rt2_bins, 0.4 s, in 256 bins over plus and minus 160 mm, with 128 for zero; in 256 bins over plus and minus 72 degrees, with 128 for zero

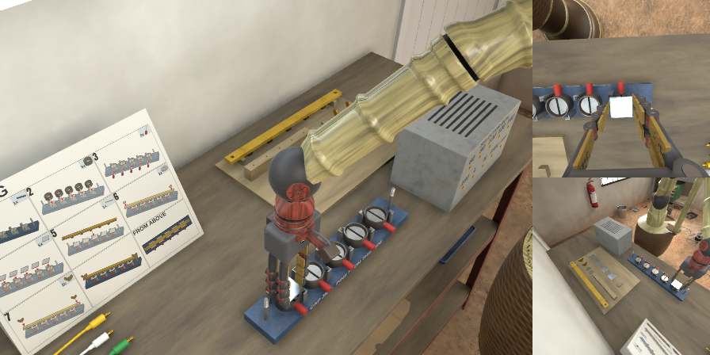R 357 523 926, 0 0 -100, -17 98 0, 45. Base. Camera -99 910 1740, 60 -44 -67, -59 -81 0

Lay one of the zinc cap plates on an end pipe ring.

0 128 128 122 128 128 128 140 128 128 128
